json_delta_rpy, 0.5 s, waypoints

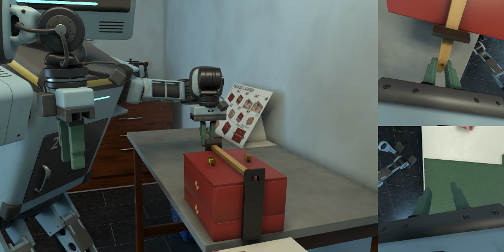R 411 -336 291, 1 0 -100, 88 -48 1, 41. L 401 297 167, -2 1 -100, -75 -66 1, 17. Base. Camera 836 -780 479, -41 88 -22, 91 43 1

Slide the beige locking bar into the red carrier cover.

{"right": {"position": {"x": -0.1, "y": 0.0, "z": 0.0}}, "left": {"position": {"x": 3.4, "y": -4.4, "z": 0.8}, "rotation": {"roll": -0.1, "pitch": -0.1, "yaw": 0.0}, "grip": 0.00}}
